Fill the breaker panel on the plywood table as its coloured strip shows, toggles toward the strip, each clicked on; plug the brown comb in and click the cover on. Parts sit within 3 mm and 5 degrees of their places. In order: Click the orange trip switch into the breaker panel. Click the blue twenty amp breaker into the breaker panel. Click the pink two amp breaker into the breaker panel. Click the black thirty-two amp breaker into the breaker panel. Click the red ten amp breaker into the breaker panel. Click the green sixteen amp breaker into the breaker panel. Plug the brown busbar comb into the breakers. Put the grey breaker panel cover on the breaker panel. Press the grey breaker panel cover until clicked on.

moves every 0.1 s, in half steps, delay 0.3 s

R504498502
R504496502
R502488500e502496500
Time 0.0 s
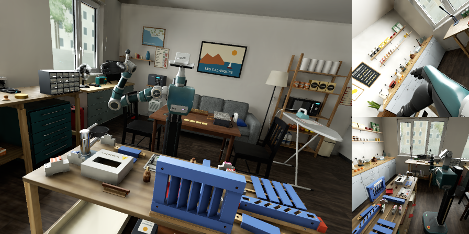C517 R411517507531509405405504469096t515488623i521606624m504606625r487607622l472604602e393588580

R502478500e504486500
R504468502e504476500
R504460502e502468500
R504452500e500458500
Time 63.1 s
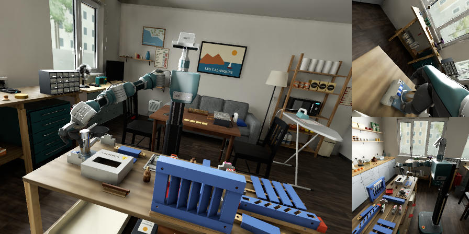C517 R392607435508594533403500525043t515507624i515587625m506543574r490540566l478539559e421551496

R503550508
R503536504
R503524504
hold
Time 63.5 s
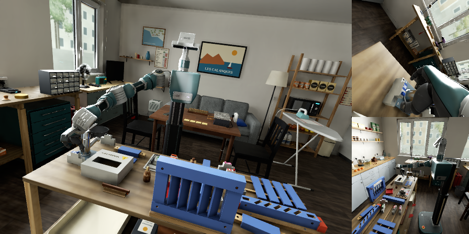C517 R392616437508594533403500525043t515507624i515587625m506543574r490540566l478539559e422555498

hold
R504498502
R504498502t500507500i500493500
Rt500512500i500487500
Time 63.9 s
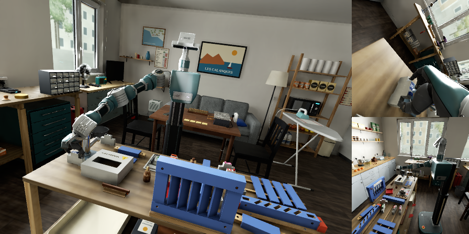C517 R392622437508594533403500524043t515507624i515587625m506543574r490540566l478539559e424557497

Rt500513500i500487500
Rt500510500i500488500
Rt500501500i500500501
Rt501503499i501495499m500500499
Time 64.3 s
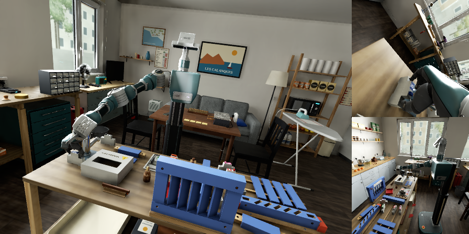C517 R392622437508594533403500524033t515513624i515580625m506543574r490540566l478539559e424557497

Rt502510498i502488498m500500497r500500497l500500497
Rt501515497i502483496l501500497
Ri502485497m500500497r500500497
Rt501518497i502483496m500500497r500500497l501501498
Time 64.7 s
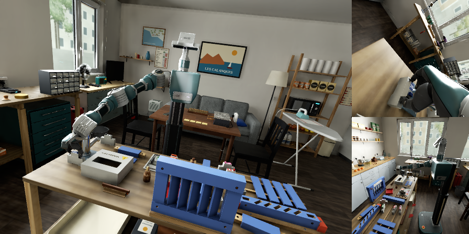C517 R392622437508594533403500525026t515518624i515574625m506543574r490540566l478539559e424557497

Rm500500497l501501498
Rm500500497r500500497l500500498
Rm500500497r500500497l500500498
R501494504
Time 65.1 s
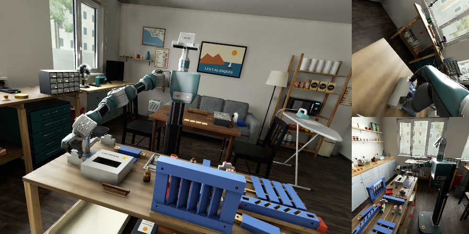C517 R392622437508594533403500525025t515519624i516573625m506543569r490540561l479540556e424557497

R501484504m500500497r500501498l500501498e505480495
R501468504e505464495
R504452502e505454495
R503442504m500501498r499501499l500501499e500454496
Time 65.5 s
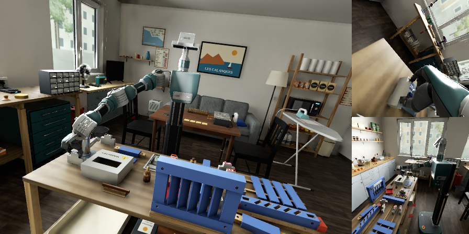C517 R392621437508594533403500524024t515519624i516573625m506543566r490540558l479540553e424557497

R503444504e502454496
R503450504e505454495
R504454502m500501500r500501499e507454493
R502456502e507456493
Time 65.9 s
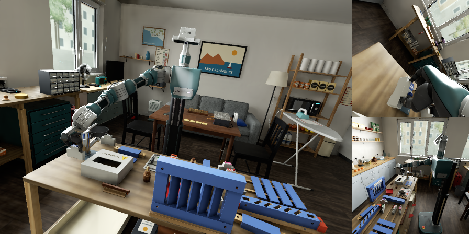C517 R392611437508594533403500525025t515519624i516573625m506544563r490541557l478542552e423549497

R504456502e507458495
R503458504e507460495
R503458504e509458495
R501468504e513460492
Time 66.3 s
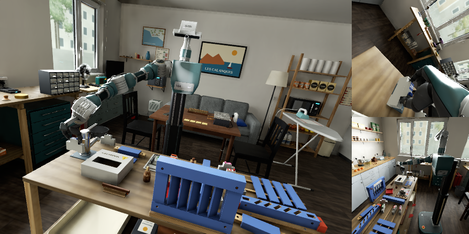C517 R392602437508594533403500525025t515519624i516573625m506545563r490542556l478542551e423539497

R504480502e513474492
hold
hold
R501496504
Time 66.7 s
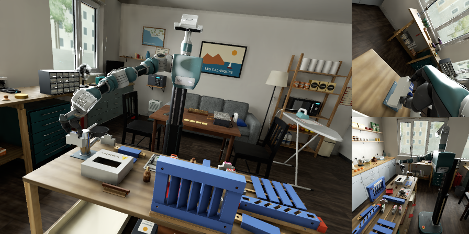C517 R392594437508594533403500524025t515519624i516573625m506545563r490542556l478542551e423530497

hold
hold
R519490506500494500500
R541484509500484500500
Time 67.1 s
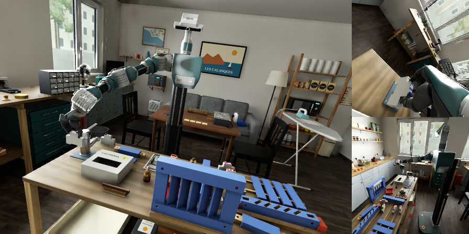C517 R392594437508594533403500524025t515519624i516573625m506545563r490542556l478542551e423530497

R567482512500474500500
R585486517500466500500
R597490518500462500500
R598494518500462498500
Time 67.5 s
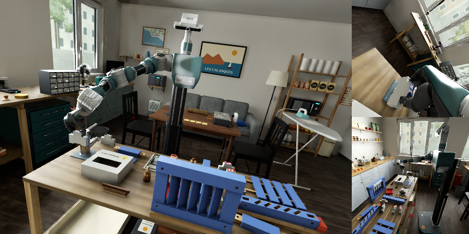C517 R397593438505594534401500517025t515519624i516573625m506545563r490542556l478542551e421530500

R599496516500462498500e495506509
R597498516500462500500e500504502
R597498516500462500500e504508499
R597498518500462498500e509510495
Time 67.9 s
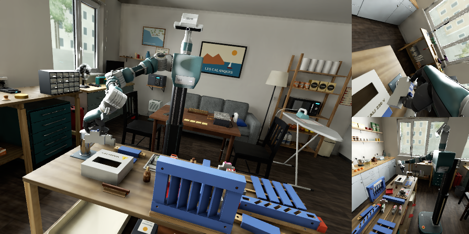C517 R416591441496594534401500489025t515519624i516573625m506545563r490542556l478542551e416533506

R597496516500462498500
R597498516500462500500
R597498518500462500500
R598498518500462500500
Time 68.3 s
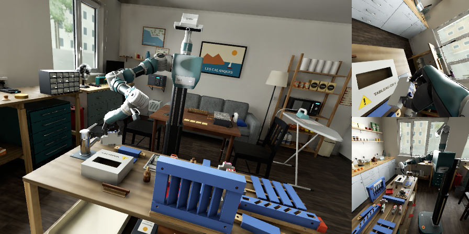C517 R436591445487594531408500462025t515519624i516573625m506545563r490542556l478542551e416535506

R597498518500462500500e527508481
R597500518502462500500e529506477
R597500518500462500500e533508478
R597500518500462498500e535510478
